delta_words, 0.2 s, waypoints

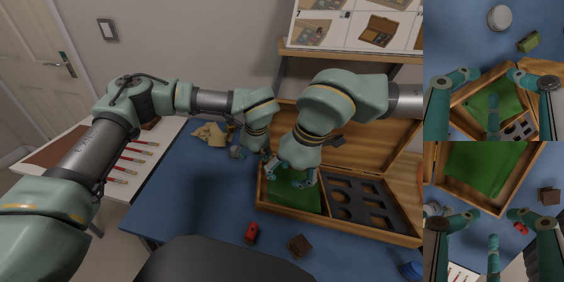R 195 360 289, 2 99 15, -34 15 -93, 46, tips 0 -31 146, 27 15 147, -27 15 147. L 143 409 423, 15 93 32, 16 -35 92, 46, tips 0 31 147, 27 -16 147, -27 -15 147. Base. Head 15 40. Camera 527, 0 65 76, 100 0 0

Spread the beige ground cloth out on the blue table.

R left 10 up 5 away 1 tipaway 1 ccw 4 tipright 2 open 1t500500500i500500500m500500500 L left 90 down 1 away 70 tipaway 2 ccw 7 tipleft 2 open 1t500500500i500500500m500500500 B500500500
